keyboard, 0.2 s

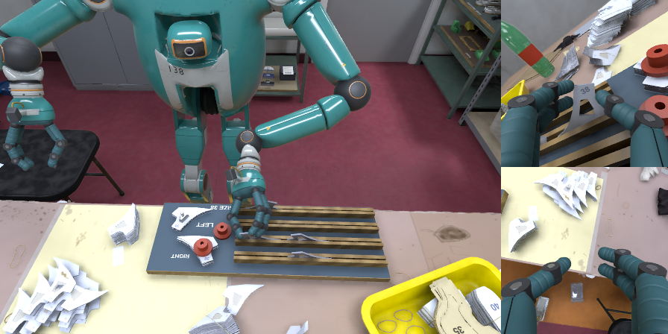R -496 529 500, -2 84 -54, -97 -14 -18, 33, tips 0 -26 145, 12 25 146, -12 25 147. L -15 639 378, -2 28 -96, -80 57 18, 26, tips 0 22 145, 12 -21 147, -12 -22 147. Base. Camera 716, -1 74 67, 100 1 0

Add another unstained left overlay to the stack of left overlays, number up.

L> r3 s1 x3
